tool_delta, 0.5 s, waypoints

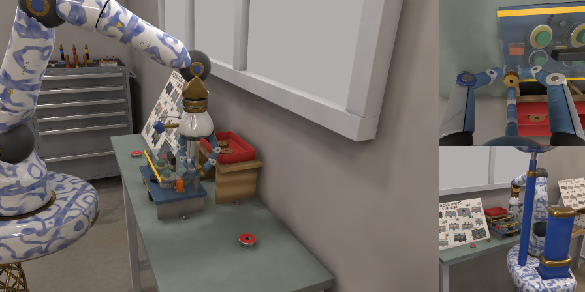R -51 372 792, 1 100 0, 18 0 98, 39, tips 0 -27 146, 24 14 146, -24 14 146. Base. Camera 502, 1 37 93, 100 -2 0

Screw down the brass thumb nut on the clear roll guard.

R500500500500500365491t500505500i496498500m504498500 B500500500
